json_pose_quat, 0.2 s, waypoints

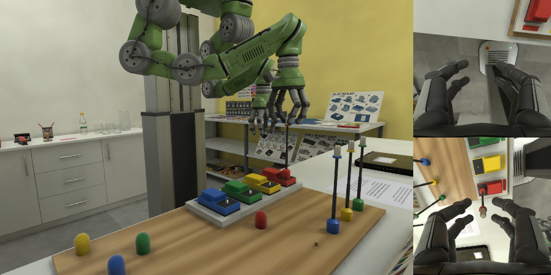R 401 12 985, 0 0 -100, -97 26 0, 36, tips 18 -26 146, 18 26 146, -18 26 146, -18 -26 146. L 221 180 916, 0 0 -100, -4 -100 0, 49, tips 18 33 147, 18 -32 147, -18 -32 147, -18 32 147. Base. Camera 727 -676 1057, -68 71 -17, 72 69 -3
{"right": {"position": [0.401, 0.012, 0.985], "rotation": [0.000, -0.610, 0.793, 0.002], "gripper": 0.036, "thumb": [0.018, -0.026, 0.146], "index": [0.018, 0.026, 0.146], "middle": [-0.018, 0.026, 0.146], "ring": [-0.018, -0.026, 0.146]}, "left": {"position": [0.221, 0.180, 0.916], "rotation": [0.002, -1.000, 0.018, -0.001], "gripper": 0.049, "thumb": [0.018, 0.033, 0.147], "index": [0.018, -0.032, 0.147], "middle": [-0.018, -0.032, 0.147], "ring": [-0.018, 0.032, 0.147]}, "base": [0.000, 0.000, 0.000]}

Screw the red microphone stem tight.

{"right": {"position": [0.405, 0.009, 0.984], "rotation": [-0.001, -0.797, 0.604, 0.003], "gripper": 0.035, "index": [0.018, 0.027, 0.146]}, "left": {"position": [0.221, 0.179, 0.916], "rotation": [0.001, -1.000, 0.019, -0.001], "gripper": 0.050, "index": [0.018, -0.033, 0.147], "middle": [-0.018, -0.033, 0.147], "ring": [-0.018, 0.033, 0.147]}}
